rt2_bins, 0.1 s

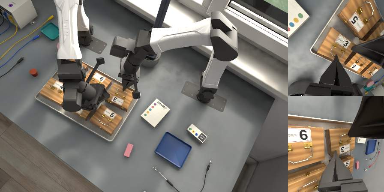R 273 -60 50, -15 54 -83, -14 82 56, 0. L 225 -14 63, 18 -18 -97, 38 -89 24, 0. Camera 597 158 913, -41 -9 -91, -43 90 10

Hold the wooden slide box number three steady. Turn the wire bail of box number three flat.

0 128 128 128 128 128 128 255 127 128 125 127 128 128 255
